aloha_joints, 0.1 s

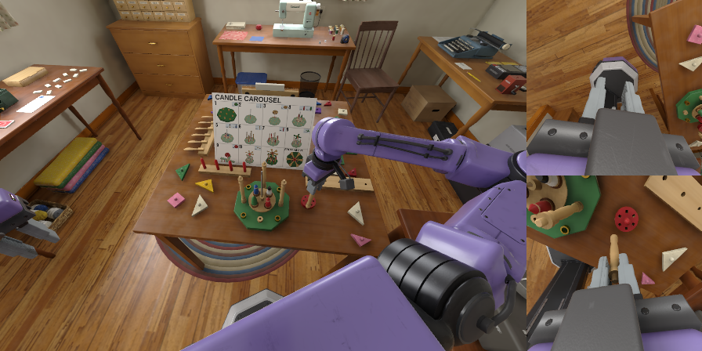R joints 140 84 41 134 -53 -107 69, 364 -306 933, 0 -1 -100, 22 -98 1, 16. L joints 131 78 69 120 60 129 -154, 402 329 1050, 0 0 -100, 50 -87 0, 27. Torso joints 715. Base. Camera 119 -29 1424, 56 -24 -79, -39 -92 0
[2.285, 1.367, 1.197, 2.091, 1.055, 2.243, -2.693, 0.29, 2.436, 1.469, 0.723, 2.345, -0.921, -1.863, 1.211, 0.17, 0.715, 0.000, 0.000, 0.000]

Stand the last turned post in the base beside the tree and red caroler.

[2.285, 1.368, 1.197, 2.091, 1.056, 2.242, -2.694, 0.29, 2.358, 1.134, 0.788, 2.338, -0.909, -1.583, 1.277, 0.10, 0.715, 0.000, 0.000, 0.000]
